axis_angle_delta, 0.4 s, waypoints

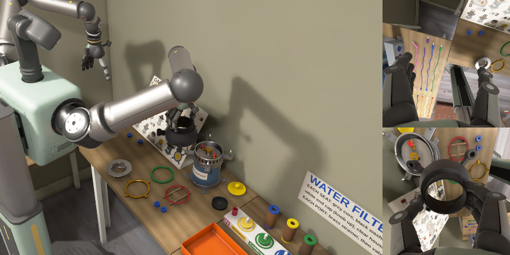R 503 -274 312, 0 2 -100, -98 22 0, 83, tips 0 -52 145, 23 44 147, 0 48 147, -23 43 147. L 476 236 349, 0 0 -100, 0 -100 0, 126, tips 0 76 145, 23 -74 147, 0 -74 147, -23 -74 147. Base. Camera -437 -1033 1201, 64 48 -60, 64 -76 7

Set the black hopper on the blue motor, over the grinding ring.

right position: 7.4 -9.5 -2.9; rotation: -0.08 -0.31 -0.95 1.2; gripper: 6.8; thumb: 0.0 2.7 -0.3; index: 0.0 -1.4 -0.1; middle: 0.0 -1.9 -0.1; ring: 0.0 -1.4 -0.1
left position: 0.1 0.0 0.0
base: 0.0 0.0 0.0
